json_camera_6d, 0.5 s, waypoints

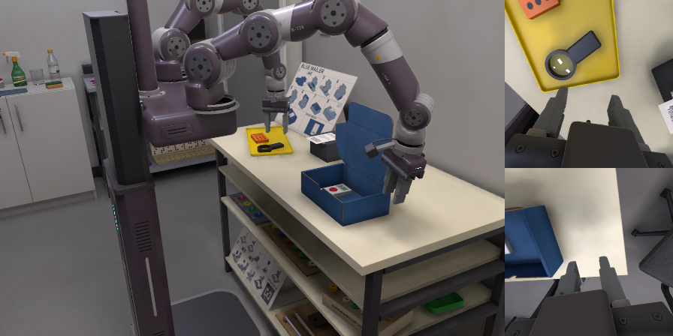R 344 62 1074, -5 82 57, 37 54 -76, 30. L 93 -147 1689, 5 92 39, 95 8 -30, 58. Base. Camera 635, -4 -92 -39
{"right": {"position": [0.344, 0.062, 1.074], "rotation": [0.929, -0.175, 0.327, 0.368, 0.543, -0.755], "gripper": 0.030}, "left": {"position": [0.093, -0.147, 1.689], "rotation": [0.310, -0.383, 0.870, 0.950, 0.080, -0.303], "gripper": 0.058}, "base": [0.000, 0.000, 0.000]}

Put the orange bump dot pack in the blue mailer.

{"right": {"position": [0.343, 0.062, 1.074], "rotation": [0.929, -0.175, 0.327, 0.368, 0.542, -0.756], "gripper": 0.030}, "left": {"position": [0.034, -0.194, 1.841], "rotation": [-0.248, -0.380, 0.891, 0.968, -0.138, 0.211], "gripper": 0.058}, "base": [0.000, 0.000, 0.000]}
